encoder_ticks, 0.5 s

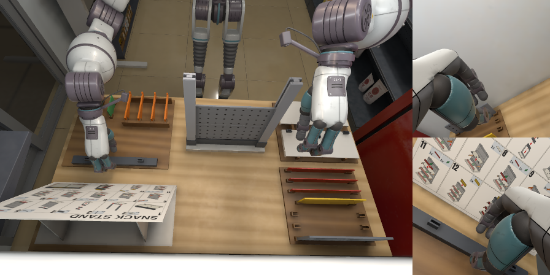R joints 41 35 -19 86 33 -70 13, 791 -377 919, 0 0 -100, 100 1 0, 38, tips 21 29 153, 30 87 155, 6 87 155. L joints 78 39 -59 97 37 -75 50, 841 167 1183, 22 0 -97, -97 -1 -22, 15, tips 22 -40 153, 30 -76 154, 6 -76 154. Torso joints 557. Base. Camera 1081 -80 1639, -46 3 -89, -1 100 4
2510,2444,1835,3022,2421,1255,2195,38,21,29,153,30,87,155,6,87,155,2939,2497,1374,3149,2469,1195,2615,15,22,-40,153,30,-76,154,6,-76,154,557,0,0,2048

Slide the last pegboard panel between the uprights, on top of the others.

2511,2444,1835,3022,2421,1255,2194,38,22,29,153,29,87,155,6,87,155,2902,2515,1376,3013,2437,1389,2547,15,22,-40,153,30,-76,154,6,-76,154,557,0,0,2048
